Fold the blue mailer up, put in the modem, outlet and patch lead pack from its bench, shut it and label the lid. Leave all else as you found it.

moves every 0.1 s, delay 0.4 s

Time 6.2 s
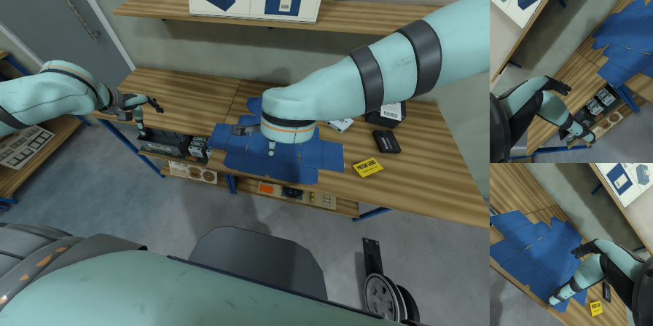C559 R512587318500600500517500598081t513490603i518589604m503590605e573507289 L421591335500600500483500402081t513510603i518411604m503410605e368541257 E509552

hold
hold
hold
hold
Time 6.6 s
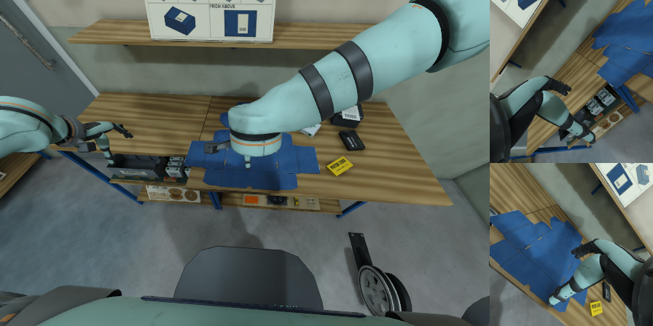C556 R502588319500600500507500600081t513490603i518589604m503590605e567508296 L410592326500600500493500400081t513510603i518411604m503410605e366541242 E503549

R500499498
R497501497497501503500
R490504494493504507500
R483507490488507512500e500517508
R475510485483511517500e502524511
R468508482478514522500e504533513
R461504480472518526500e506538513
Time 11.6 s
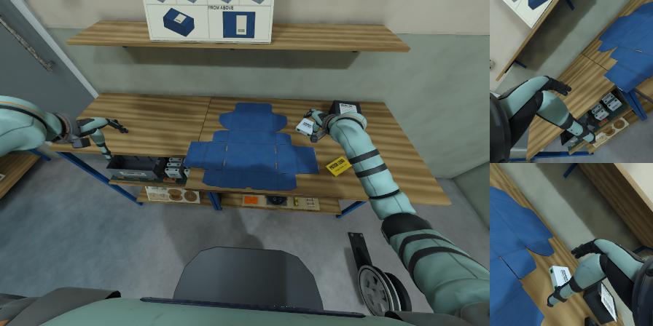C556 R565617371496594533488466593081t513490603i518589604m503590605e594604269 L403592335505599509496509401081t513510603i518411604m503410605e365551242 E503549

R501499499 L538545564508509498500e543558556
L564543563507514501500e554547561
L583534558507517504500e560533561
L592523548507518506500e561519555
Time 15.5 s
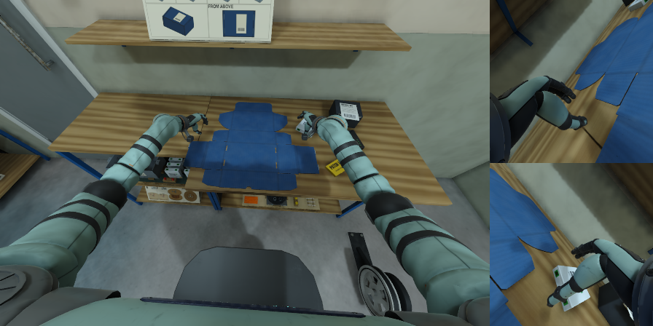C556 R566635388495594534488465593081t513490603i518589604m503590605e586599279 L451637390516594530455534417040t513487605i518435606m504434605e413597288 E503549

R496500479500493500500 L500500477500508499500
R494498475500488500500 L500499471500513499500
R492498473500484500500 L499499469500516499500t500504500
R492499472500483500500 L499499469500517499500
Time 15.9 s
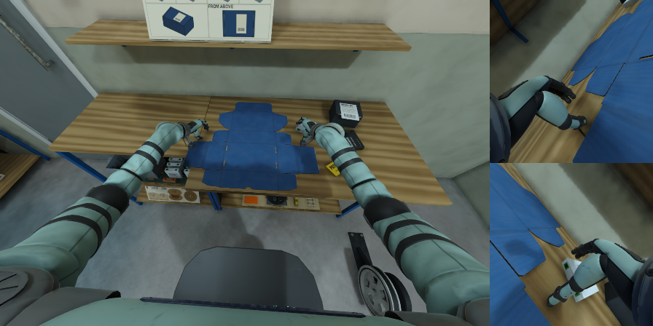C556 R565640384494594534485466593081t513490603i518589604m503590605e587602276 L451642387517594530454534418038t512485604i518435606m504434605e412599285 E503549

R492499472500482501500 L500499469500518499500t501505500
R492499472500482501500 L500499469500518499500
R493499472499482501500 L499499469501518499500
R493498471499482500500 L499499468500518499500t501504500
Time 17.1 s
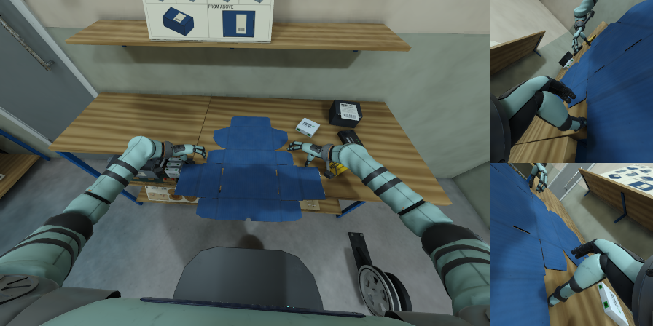C556 R555640349473594523428465560081t512490603i518589604m503590605e609597259 L451641349535593512412537470040t512487604i518435606m504434605e395601269 E503549

L501500499500500500500
hold
Lt502504501
R498496499 L501499499500500499500
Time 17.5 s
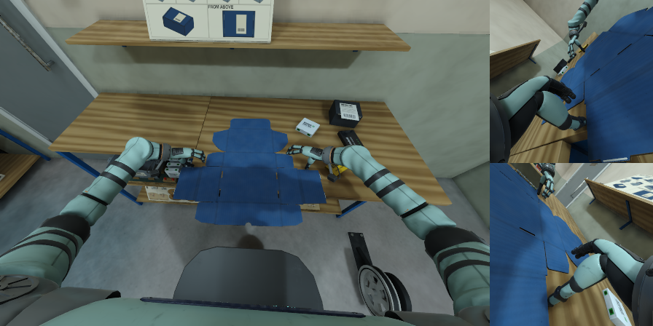C556 R555640347473594521425465557081t513490603i518589604m503590605e610597258 L450641346536593510411537475040t512486604i518435606m504434605e395601269 E503549

R491486495499500498500 L503494504501500496500t503503501
R482478490497500496500 L507489510502500492500t503503500
R472483481495500495500 L510491512503500489500t500499500
R464493473494499493500 L512497511504500488500t499497499
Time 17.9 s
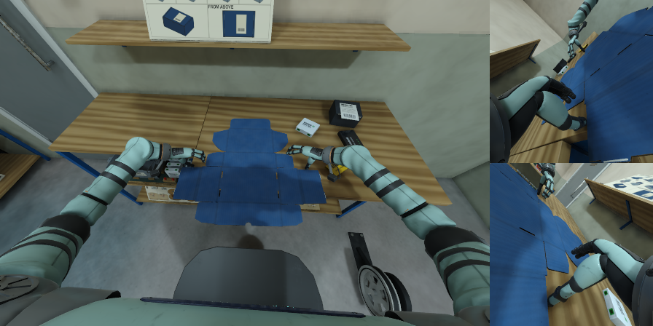C556 R554640347472594521425465557081t513490603i518589604m503590605e610597259 L450641346536593510411538475041t512487605i518435606m504434605e395601269 E503549

R461497470494499492500e492504507 L512500510505500487500t498497499
R460498470494500493500 L511501509504500488500
R460499470494500493500 L507500505502499493500
R461499470494500493500 L503499501501499498500
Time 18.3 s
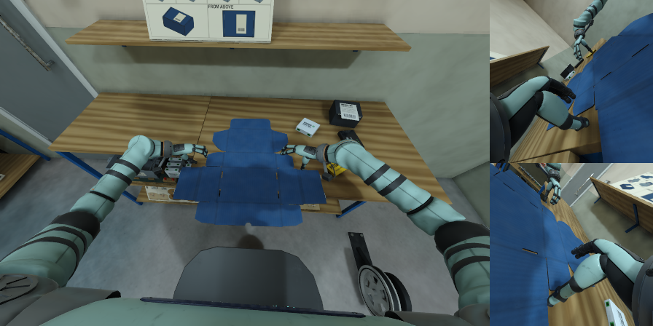C556 R543634339481597515423476558081t513490603i518589604m503590605e612593261 L455638351550586513418552477042t514489605i518435606m504434605e401604272 E503549

R461500470494500493500
R460503471495500493500
R462512477496500495500
R466521484
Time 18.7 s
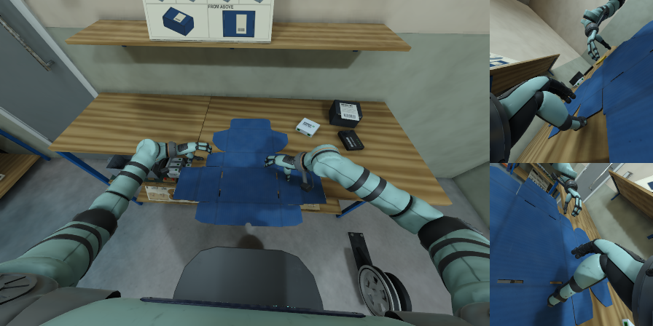C556 R526634326492599506421490560081t513490603i518589604m503590605e606597265 L459639354559579516424562478040t513487604i518435606m504434605e406606274 E503549

R480520491
R494513496501500500500
R500506497506500500500
R501502497511500500500
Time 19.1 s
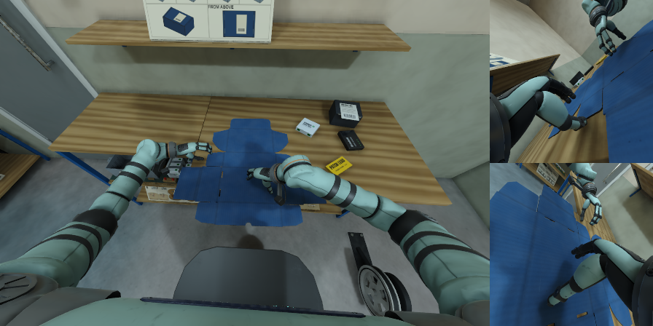C556 R509640317499600500421499561081t513490603i518589604m503590605e594604269 L459639354559579517424562478040t513487604i518435606m504434605e406606274 E503549

R501500496513500499500
R501500496514500499500
R501501497514500500500
R502501497513500500500 L503498500
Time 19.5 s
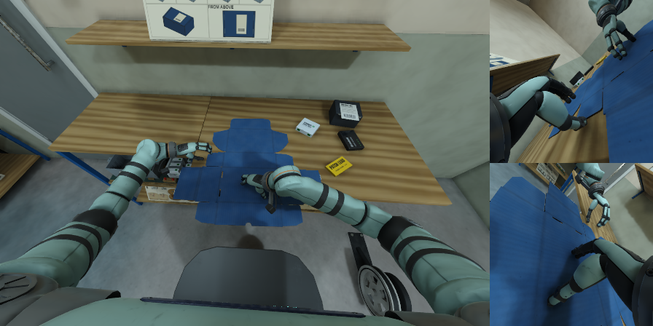C556 R507644316500600509421494561081t512489603i518589604m503590605e592607265 L459639354559579517424562478040t513487604i518435606m504434605e406606274 E503549

R502501498509500500500 L511498500
R502501499503499501500 L519499499
R502501501495499501500t501501501 L519497498
R502501502489500501500 L514494499
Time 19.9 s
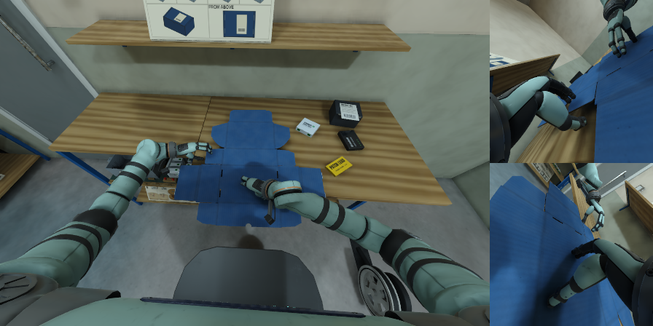C556 R508643315501596530420483558081t512489603i518589604m503590605e592611259 L460639355559579517424562478040t513487604i518435606m504434605e407606274 E503549

R502500503487500501500 L511489499
R502500503487500501500t502501501 L511485499
R502500503487500501500t502502501 L513484499
R502500502487500501500 L515484498t502498501
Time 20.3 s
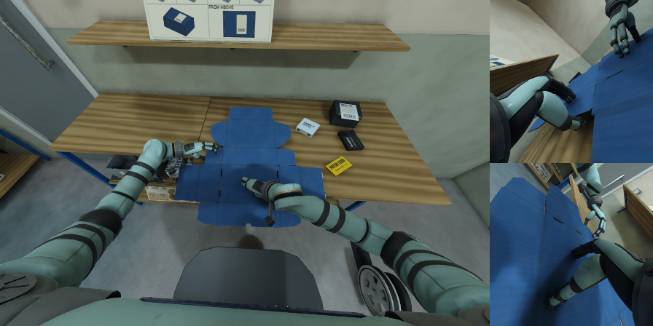C556 R507644315501597523420487559081t512489603i518589604m503590605e592610261 L466638354559579517424561478041t512488604i518435606m504434605e409607274 E503549

R501500501492500500500 L518484498
R501501500497500500500t501502501 L521486498
Rt500501500 L525490498t502497500
Rt499500500m500499501 L528495499t502497500
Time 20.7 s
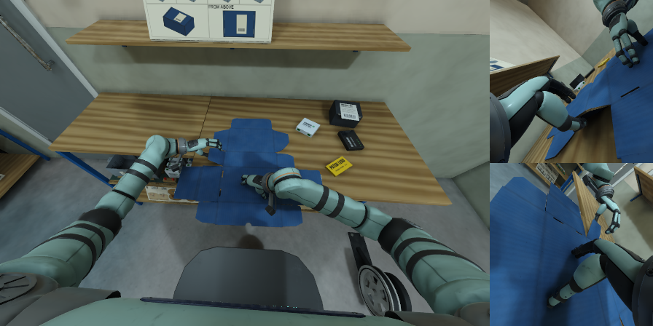C556 R508644316500600503420498560081t513489603i518589604m504590605e592606268 L471632354559579517424561478042t512489604i518435606m504434605e408607275 E503549

Rt499499500 L528501499
L526507498t501497500
L521512498
R501501499 L516513499t501497499
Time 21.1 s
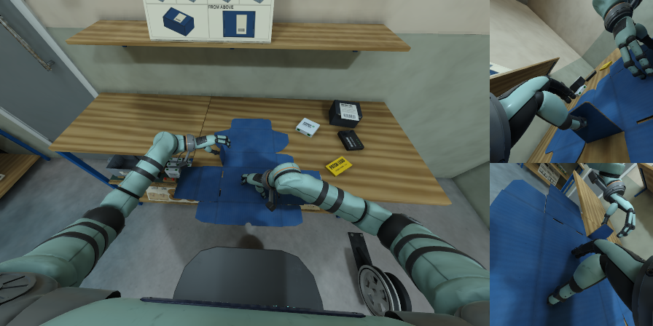C556 R508644316499600501420498560081t513490603i518589604m503590605e592605268 L483629354559579517424561478041t513488605i518435606m504434605e411607277 E503549

L511513499
L507511499t500499499
Rm500498501 L504509499
L503506499t500501500
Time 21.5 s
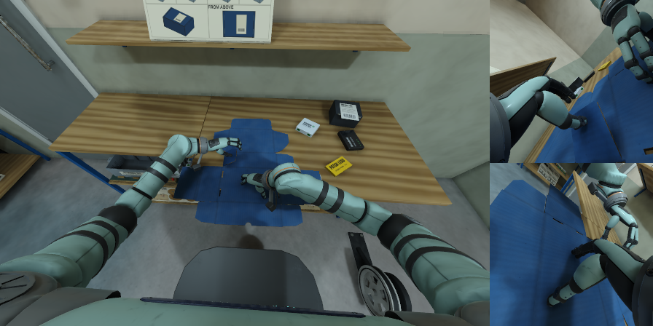C556 R507644316499600501420498560081t513490603i518589604m503590605e592605268 L491633353559579516424562478039t513486605i518435606m504434605e418610277 E503549

L501502499t500502500
L500500499
Lt500503501
Lt499504501
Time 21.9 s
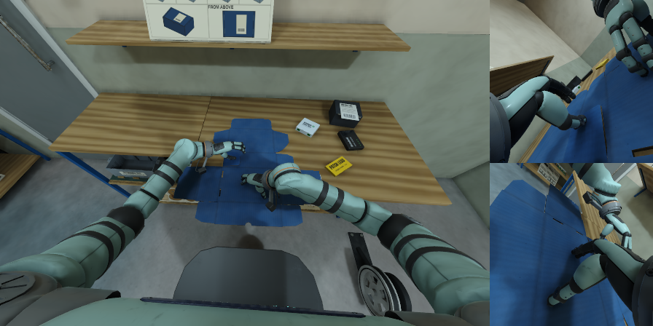C556 R507644316499600501420498560081t513490603i518589604m503590605e592605268 L493638353559579517424562478037t513484604i518435606m504434605e421611277 E503549

L499496499
L495479498t499505501
Rm500497501 L491459496t500506500i500498500m500498500
L489453490500501501500t500511500i500494500m500494500
R502500501 L488456483501502504500t500507500i500494500m500494500
R505495510 L487471470502504509500t500503500
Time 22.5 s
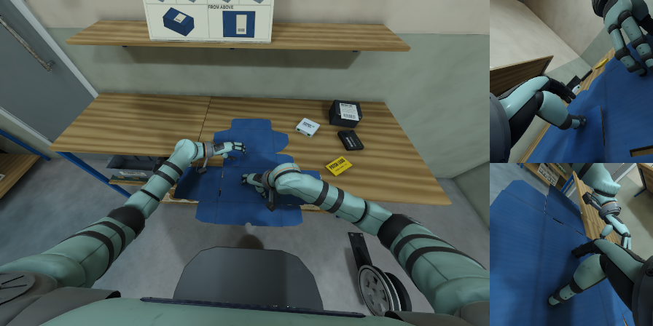C556 R507644316499600501420498560081t513490603i518589604m503590605e592605268 L493636353559579516424561478039t513486605i518435606m504434605e419610277 E503549

R509489520 L487487457502506513500t500499500
R511491528500501500500m500501500 L488496451502507515500
R512497531 L489499450502507516500
R509507522 L493501449502507515500
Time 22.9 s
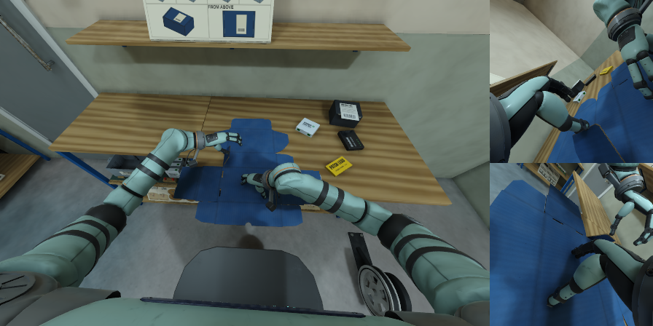C556 R508643317499600501420499560081t513490603i518589604m504589605e592604269 L488618347555582517421558480053t512495605i518429606m504429605e405604276 E503549

R505514511 L497504448502506515500
R503510503 L505509449503505514500
Rm499501500 L513513452504504512500
R502507501499501498500 L519515455504503510500
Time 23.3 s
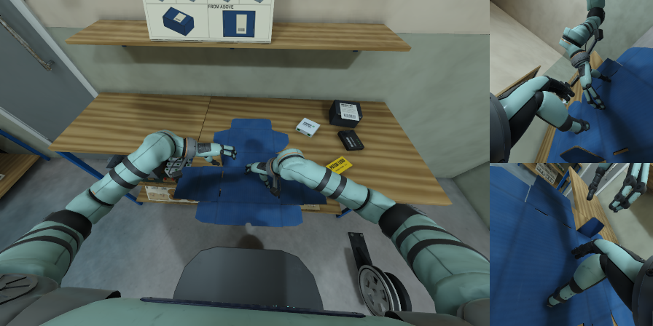C556 R513642329499600500421499561081t513489603i518589604m503589606e592600274 L482617326536592517408538490053t512494605i518428606m504428605e391597269 E503549

R501506501m498500501 L522516457504502509500e518524490
L523516457504502509500e524529487
L522516457505501509500
Rm497501501 L521519459508501508500
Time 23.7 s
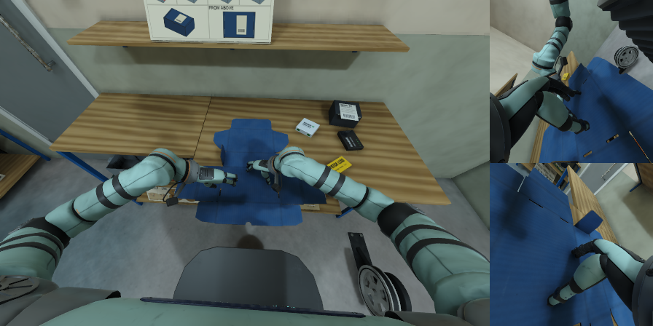C556 R513644331498600502421497561081t513490603i518589604m505590604e592601275 L484623306519596521402520498053t512494605i518428606m504428605e391599266 E503549

R502506500 L518523464510501507500
Rt500501500m496501502 L511526475513500504500
L504528487516500501500
Rm496501502 L500530493518500500500
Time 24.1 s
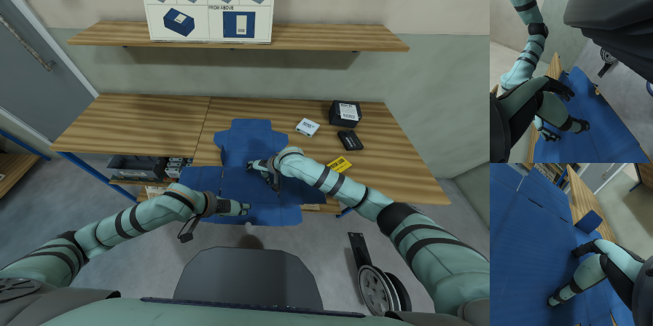C556 R513644331498600502421497561081t513489603i518589604m505589604e592601275 L493631287507596529400507500053t512494605i518428606m504428605e402612258 E503549

Rm495501501 L499530498517501499500
L500527511514501499500
Rt500501500 L500520523511500500500
L500499520510500500500
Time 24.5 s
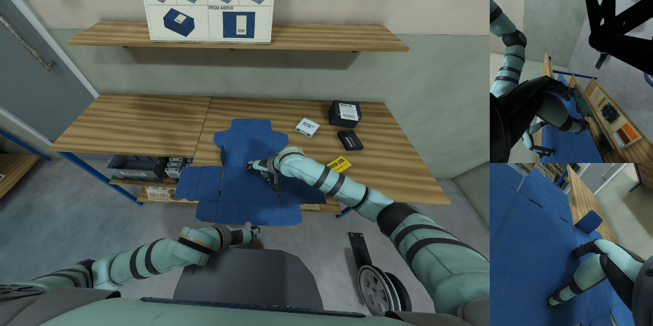C556 R513644332498600502421497561081t513489603i518589604m505590605e592601275 L497643278502587548400502501053t512494605i518428606m504428605e403617242 E503549

Rt501501500 L500477512510500499500
L499467512
Rt500503500 L499466518500500500500
L496468524492500500500
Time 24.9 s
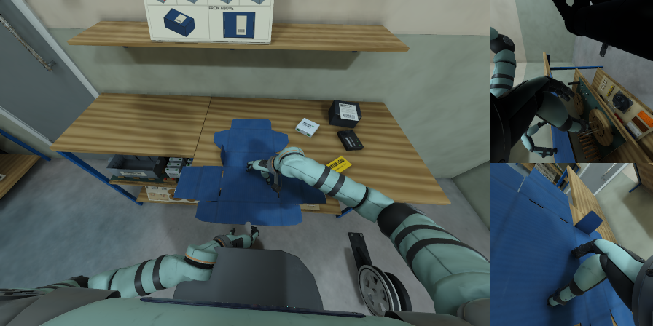C556 R513644331498600503421497561081t512489603i518589604m504590605e592601275 L498652284503576565400502502053t512494605i518428606m504428605e403617240 E503549

Rt501504501m500497501 L493472527486499500500m498500500
Rt501505502m500495502 L491477529483499501500
Rm501494502 L491482530482500501500m497501500
Rm502492502 L492488531483500500500
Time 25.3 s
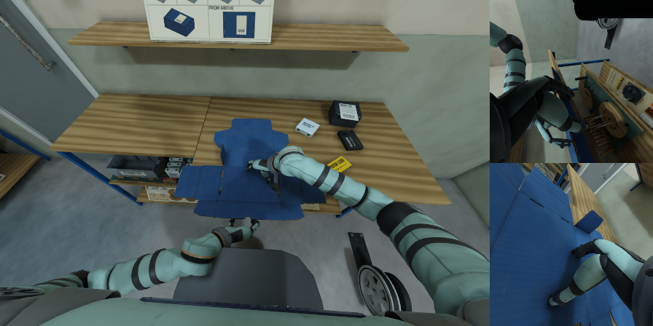C556 R513644332499600502421498561081t513490602i518589604m500593605e592601276 L497639290504573568400503503053t512494605i518428606m505428605e403616248 E503549

Rt499503500m502491502 L493493532484499500500m497503500
Rt499502500m503490502 L495499530485499501500
L498503527486499501500m498504500
Rt499503500m503489502 L500505523488499500500
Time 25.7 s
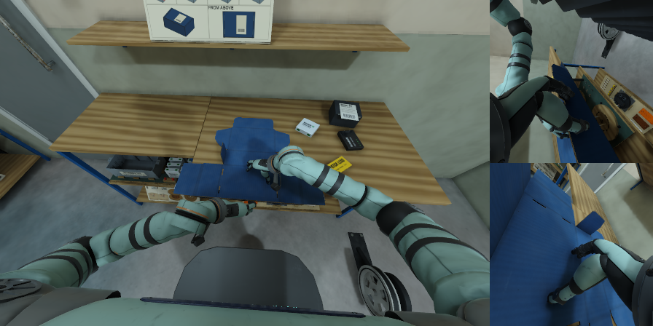C556 R513644332499600501421498561081t514492604i518589604m499594605e592601275 L494631300503588548400502503054t512494605i518428606m504426605e401608266 E503549

Rm504488502 L500506518491499500500
Rm504487502 L500504510495499500500
Rt498504501m505487502 L500500504498499500500
Rm505486502
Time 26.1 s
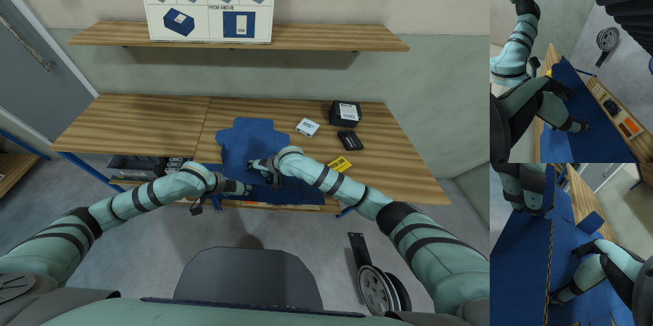C556 R513644332499600502421498562081t514491603i518589604m500594605e592601275 L493632311502596528400501503053t512494605i518428606m503428605e402601278 E503549

hold
Rt498504501m504487502 L499500502m500500501
Rt497504501
Rm503487502
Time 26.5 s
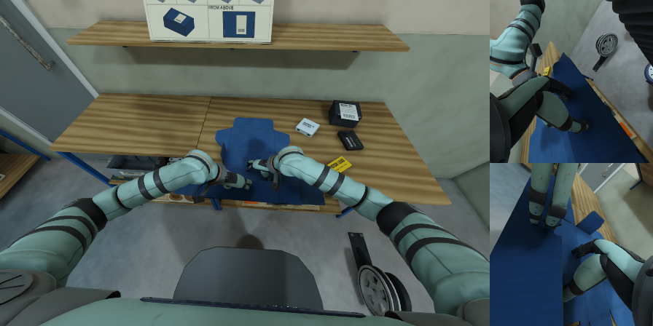C556 R513644332499600502421498562081t514492603i518589604m502592604e592601275 L493633314502598522400501502052t512494605i518428606m503429605e403600280 E503549

Rt497503500 L499500502m499499501
L494491510
L486476523m499499501
Rt497504501 L473476524500498500500
Rm501488503 L458490514500497499500
L450503505501497499500m501500500
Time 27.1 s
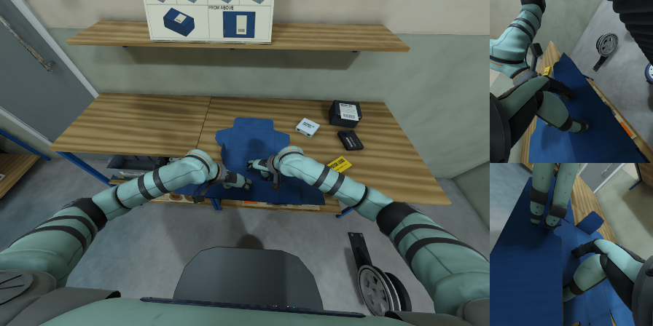C556 R513644332499600502422498562081t514491603i518589604m504590605e592601275 L492632316502598522400501502053t512494605i518428606m503428606e402599281 E503549

L448508501502497499500m501500499
Rt497503500m500490502 L449510500501497499500e470490466
L449511499501497499500e474489466
L451512495503497500500e476488464
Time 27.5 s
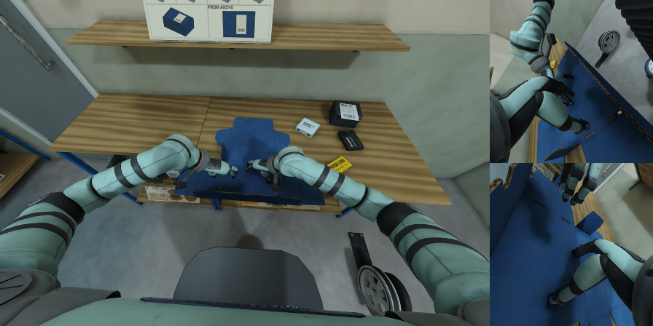C556 R513644331498600502421497562081t513491603i518589604m505588605e592601274 L476627322502597523400503499053t513494605i518428606m503428606e390591276 E503549

Rt498503501 L453512488505498500500e478487459
Rm501491502 L462512475508498499500e481489450
Re496503498 L475511460512499499500
Rt499503500 L488511451515500499500
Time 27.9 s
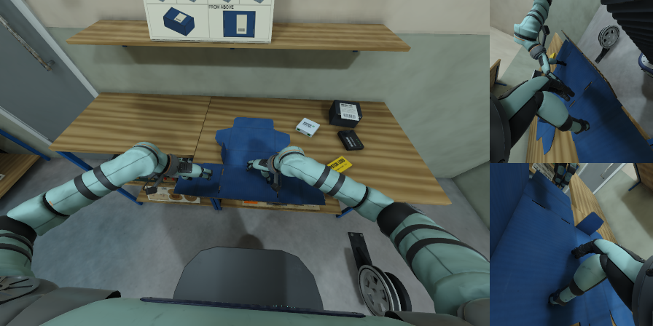C556 R513643332498600502421497562081t512492603i518589604m504588605e592601274 L453632322503597526400505495053t513494605i518428606m503428605e378585260 E503549

Rm500492502 L497511449516500499500
L515509465513500499500e512518451
Rm500492502 L537506490e526545481
Rt500502500 L533504512500501499500e520538511
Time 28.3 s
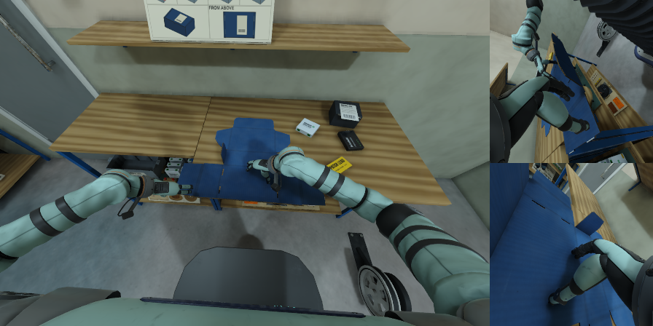C556 R513644332498600502421497562081t512492603i518589604m504588606e592602274 L441638307505591542400508494053t513494605i518428606m503428605e371581236 E503549

Rm501492501 L511501527498502497500
L501498533495505494500
Rt500502500 L504495535491508492500
L511492534490509491500
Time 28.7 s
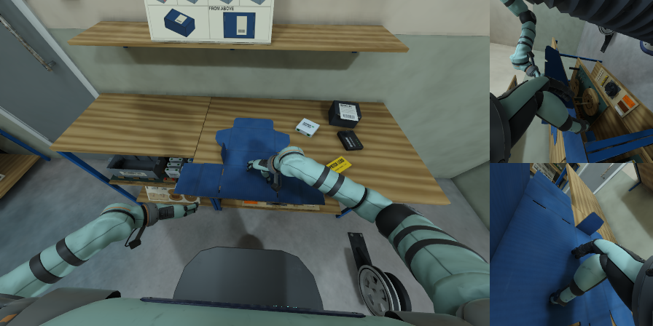C556 R513644332498600502421497561081t512493603i518589604m503589606e592602275 L450641301506585552401510496053t513494605i518428606m503428605e377593226 E503549

Rt501502501 L520490530490509491500
Rm500493502 L527491522490508493500
L530494513490506496500m499499500
R502507497498500499500m500494502 L529496505491505500500
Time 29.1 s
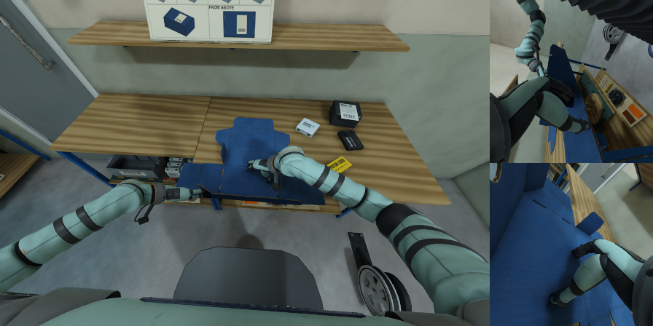C556 R513644332499600502421497561081t512492602i518589604m504589605e592602274 L453640315521589541402521505053t513494605i518428606m504428605e376590246 E503549

Rt501502500 L527497500493504503500
Rm500494502 L525497494494504505500
Rm500495502 L523497488495503506500m500499500
L520499485497503507500
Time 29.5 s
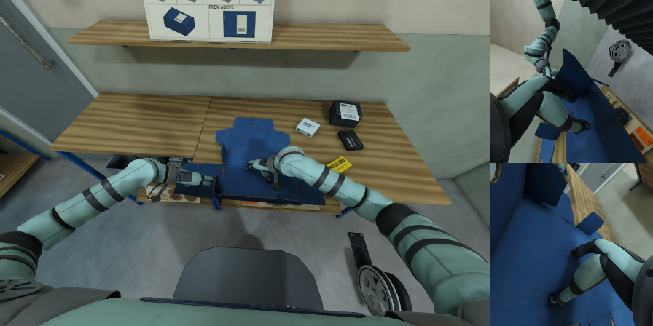C556 R513644332498600502421497561081t512492603i518589604m504588605e592602274 L466638321530592525405528511053t513494605i518428606m503429605e383593262 E503549

L516501483498503506500
Rt502501501 L512503482498503504500i500498500
L509505483499503502500
Rt502501500 L506491490i500498499
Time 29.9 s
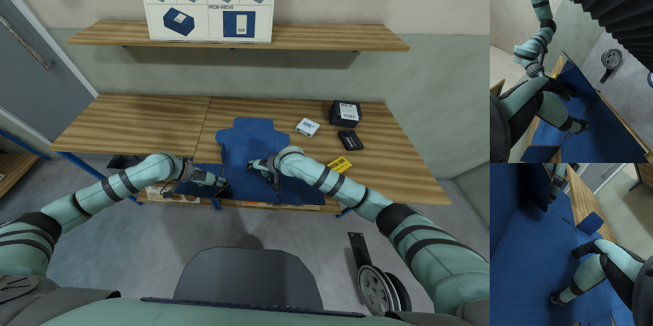C556 R513644332498600502421497561081t512493603i518589604m504589605e592602274 L475638316522596517403520514053t513494605i518429606m503428605e387592270 E503549

L504468500t500501500i501497499m500499500
L503454507499500500500t500504500i501494499m500496500e497480517
Rt503501500m500495501 L503452510498498501500i501493500
Rm499495501 L504463512495494502500i500497500
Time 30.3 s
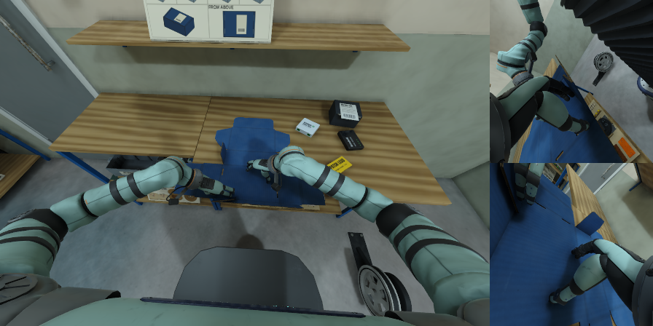C556 R513644332498600502421497561081t512493603i518589604m504589606e592602274 L479637309519597515403516517053t513494605i517428605m503428605e388592271 E503549

L503479515492490503500i500500501
L503489516491488504500
Rt503501501m499496502 L504492516490487505500i500501500
L503494512493490503500
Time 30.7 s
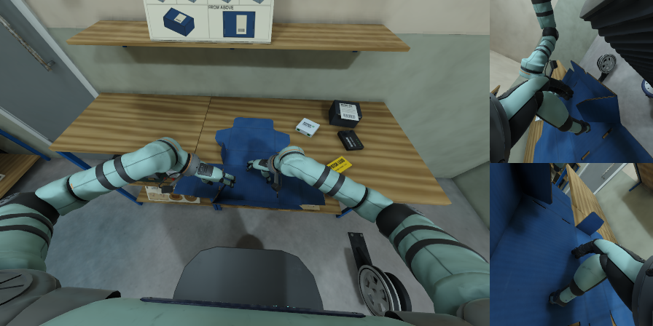C556 R513644332498600502421497561081t513493602i518589604m504589605e592602274 L480619313516598512402515512062t512497605i518422605m503424605e387583279 E503549

L501497505497495501500
hold
Rt504501500 L500499500
hold
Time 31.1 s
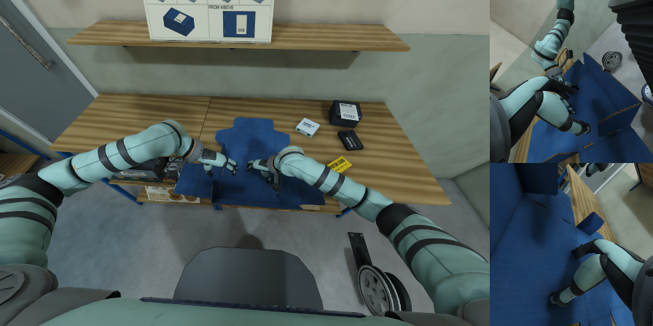C556 R513644331498600502421497561081t513493603i518589604m504589605e592601274 L481616319509600501401509493061t512497605i518423605m503424605e390579286 E503549

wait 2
Rm499496501
R505498499t501512503i500495501m500494500 Lt500506500i500495500m500495500
R514479500499499498500t500511502i500490501m500489500 Lt500511499i500490500m500489500
R526468496502496498500i500488501m500489500 Lt500512498i500489499m500488500
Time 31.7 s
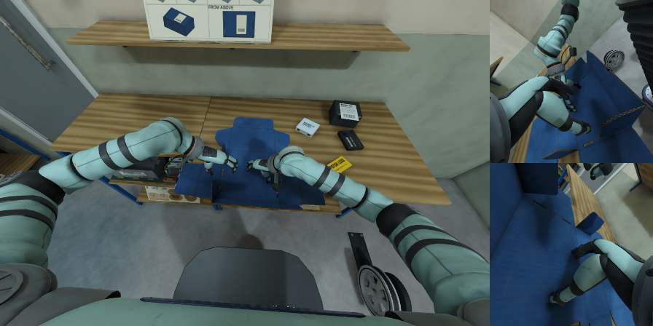C556 R513644331498600502421497561081t513493603i518589604m503589605e592601274 L481615320509600501401509492061t512497605i518423605m503424605e390579286 E503549

R539477485505492498500i500489500m500489500
R547490477507489498500t499502500i500496500m500495500 L505500497500497501500
R550497475507488498500t499502500i500496500m500495500 L514503497500491503500
R550500474507488498500 L521504499499487503500
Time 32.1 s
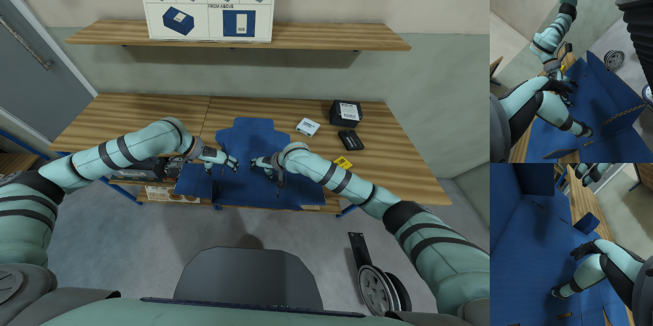C556 R522635329500600504418498557062t513504605i518578606m503579606e598597273 L481615319509600500401509492081t512508604i518413605m503413605e390578285 E503549

R550501475508488497500t500511500i500491500m500495500 L523504500499486503500
R548501473508488497500t500499500i500499500m500499500e533475458 L522506499499485503500
R545502469509488497500t501505500i500496500m500497500e529473455 L522507498500484503500
R536504461511491497500t500496500i500503500m500501500e523475451 L519514497500486503500
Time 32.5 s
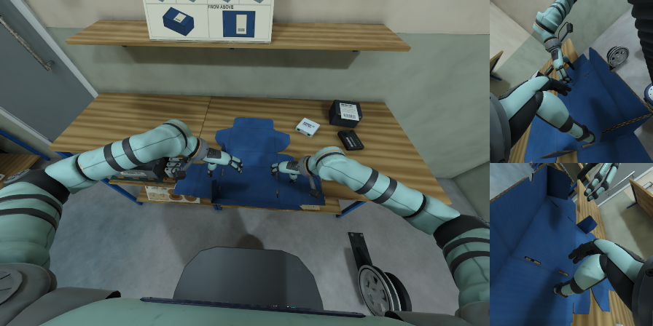C556 R540634321502599515410495544055t513506605i518573606m503573606e616589259 L486617319506600500402506480081t512511603i518411604m503411605e394580288 E503549

R522507452514495498500 L514527497500489502500
R508510446516497498500 L509537497500492501500
R497511445517499498500 L505542496500495500500
R484509459514500498500 L501539497501497500500
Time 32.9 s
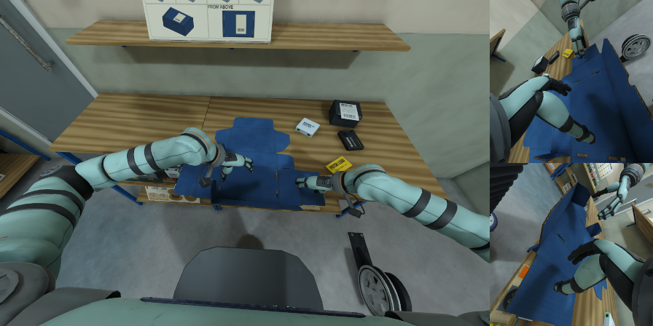C556 R559636308503596530404494528047t513510605i518569606m503570606e629578238 L495622319501600500409501459081t512511603i518411604m503411605e402585292 E503549

R466507487508500499500e472549472 L499529498
R465505511502499501500 L499517499
R487502522499498503500 L499508500
R503498527496495506500
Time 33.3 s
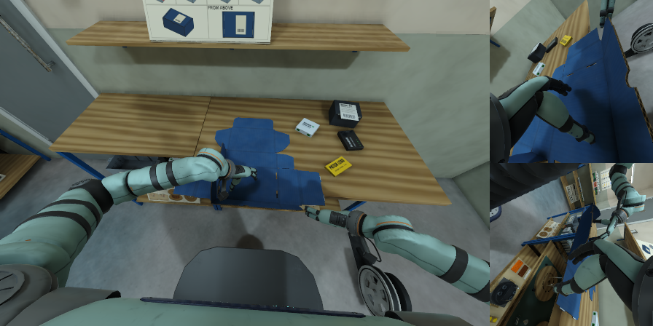C556 R558640288504586551403490524052t513507605i518571606m503572606e627581212 L498639318500600500413500451081t512511603i518411604m503411605e407596287 E503549

R503492530493492509500 Lm500499500
R496487531492491510500e515464562
R488486529491492510500e504474556 L499500499499500500500m501500501
R481486525491492509500m499502500 Lm501501501
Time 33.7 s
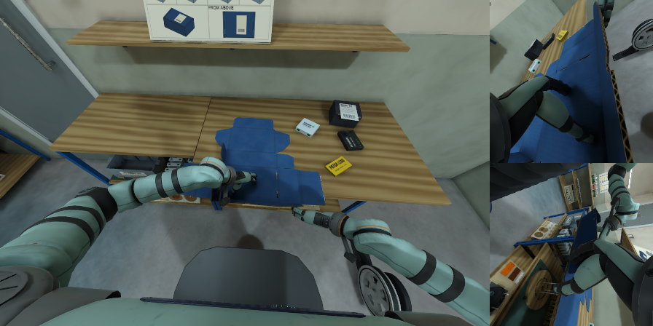C556 R551642298495587550403484518052t513507605i518572606m504571606e625589222 L499644319500600501413501451081t512511603i518411604m503410605e408598285 E503549

R474488518491493507500t500500499m499503499
R471492511491494503500 Lm501502501
R473496505492496500500
R474498500493497497500m500502500 Lm502503501
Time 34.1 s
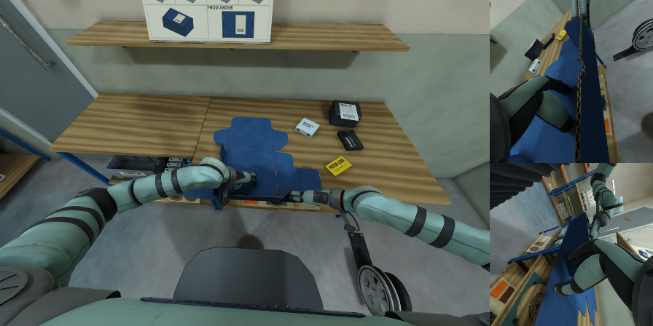C556 R546637308480590538404474510052t513507605i518572606m504570606e627578245 L498644318501600500413501450081t512511603i518411604m503409605e407598285 E503549

R475500496494497495500m500500501
R478503493495497494500i500502499 Lm502504501
R481505490497496494500m500499500 Lm501504501
R484506487498496495500
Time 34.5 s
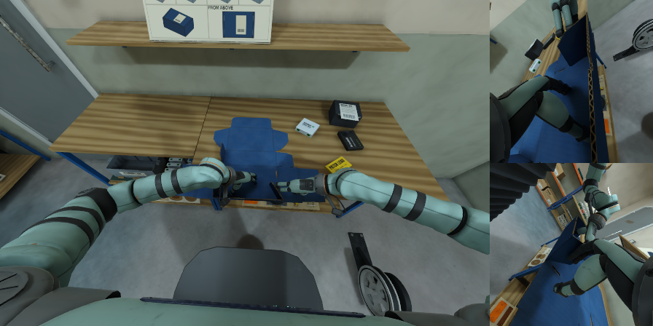C556 R534636311476594525404474507053t513507604i518571606m503573605e622581257 L498644318501600500413501450081t512511603i518411604m503409605e407598285 E503549

R488507486499497497500i501502500
R492495491 Lm501505501
R496471499
R501454508499500500500i501502500
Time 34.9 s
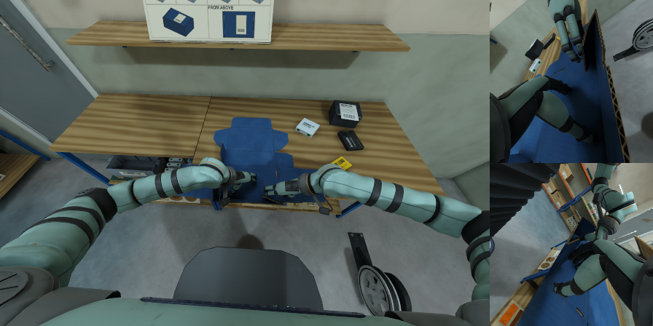C556 R526639307483597519402482503053t513507604i517571605m503572605e617584263 L498644318501600500413501450081t512511603i518411604m504409605e408598285 E503549

R507452514496500501500
R517462521493500502500i500500501 Lm500503500
R530478529488500503500i499499500
R530490527487501504500 Lm499504501
